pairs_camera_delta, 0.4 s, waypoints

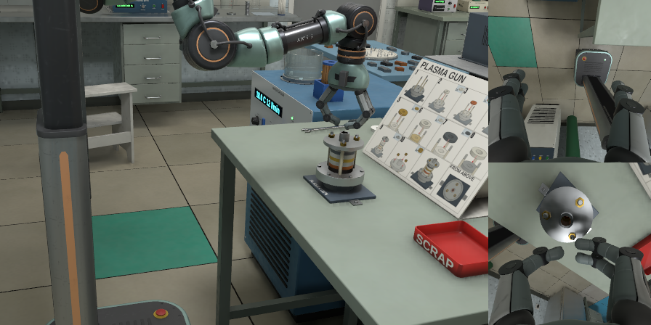R 222 -81 1270, -5 93 37, 88 21 -42, 15, tips 0 -16 129, 12 15 131, -12 15 131. L -163 -343 1725, -5 93 37, 30 37 -88, 126, tips 0 75 145, 12 -74 147, -12 -74 147. Base. Camera 554, 4 -93 -37

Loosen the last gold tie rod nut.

R: position x=+28 y=-2 z=+30 rotation rx=-1.7 ry=+34.9 rz=+14.1 grip=+1 thumb thumb_x=+0 thumb_y=+1 thumb_z=+1 index index_x=+0 index_y=+0 index_z=+0 middle middle_x=+0 middle_y=+0 middle_z=+0 | base forward=+0 left=+0 turn_left=+0.0
